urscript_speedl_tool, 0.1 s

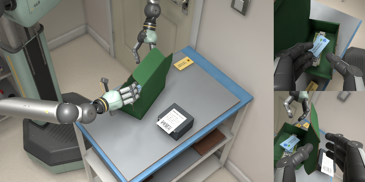R -27 1098 887, 69 25 68, 67 -58 -47, 27, tips 0 -23 145, 23 22 147, 0 22 147, -23 21 146. L 23 1171 1115, -19 72 -67, -93 9 36, 27, tips 0 23 145, 23 -22 146, 0 -21 146, -23 -22 147. Base. Camera 2137, 0 78 63, 100 0 0

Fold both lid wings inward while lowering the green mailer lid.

speedl(in_tool([-0.040, 0.011, -0.012, -0.01, -0.49, 0.43]), a=5) # right
rq_move(199) # right
set_thumb([0.000, 0.000, 0.000]) # right
set_index([0.000, 0.000, 0.000]) # right
set_middle([0.000, 0.000, 0.000]) # right
set_ring([0.000, 0.000, 0.000]) # right
speedl(in_tool([-0.067, -0.138, -0.182, 0.28, -0.02, -0.10]), a=5) # left
rq_move(200) # left
set_thumb([0.000, 0.000, 0.000]) # left
set_index([0.000, 0.000, 0.000]) # left
set_middle([0.000, 0.000, 0.000]) # left
set_ring([0.000, 0.000, 0.000]) # left
set_base([0.000, 0.000, 0.00])
